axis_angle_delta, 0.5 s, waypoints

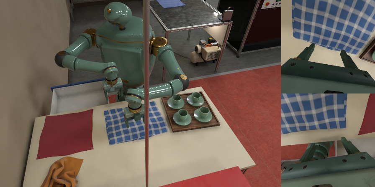R 397 30 902, 0 0 -100, 62 -78 0, 85. L 562 230 903, -1 0 -100, -58 81 0, 85. Base. Camera 1189 478 1774, -68 -24 -69, -30 95 -2

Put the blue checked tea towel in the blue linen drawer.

right position: 0.2 10.6 -4.9; rotation: 0.00 0.00 -1.00 7.4
left position: 0.1 1.3 -5.2; rotation: 0.09 0.07 -0.99 3.4
base: 0.0 0.0 0.0
